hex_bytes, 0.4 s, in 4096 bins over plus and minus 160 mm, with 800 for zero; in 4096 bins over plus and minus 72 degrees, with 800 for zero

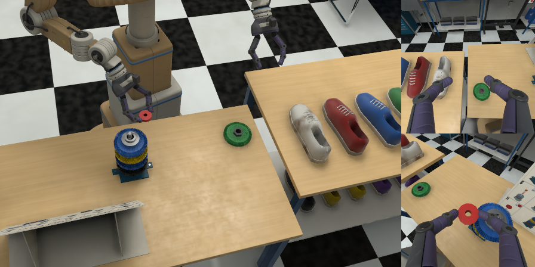R -85 1138 887, 55 72 -42, -61 0 -79, 35, tips 0 -26 146, 0 26 146. L 320 1038 1053, 23 67 -70, -95 1 -31, 61, tips 0 39 146, 0 -38 147. Base. Camera 1381, 7 81 58, 100 -9 0

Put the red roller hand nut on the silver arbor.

80AB067CC72B7FB8ECD5E8008008008008008008028057FF80080080082E800800800800800800800800800
